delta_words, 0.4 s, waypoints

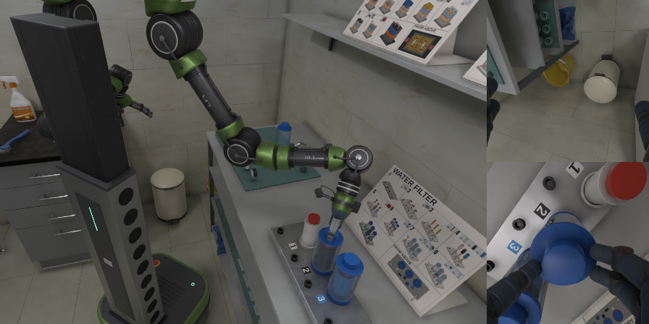R 301 675 643, -2 100 5, 47 -3 88, 45, tips 0 -33 145, 12 29 146, -12 27 146. L -493 646 1301, 34 90 27, -93 37 -7, 126, tips 0 75 145, 12 -74 147, -12 -74 147. Base. Camera 883, 2 56 83, 100 -4 0

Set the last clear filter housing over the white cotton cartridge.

R up 30 away 10 ccw 35 open 13t500494500i500507501m500509501 L right 0 ccw 1 tipright 1 B500500500
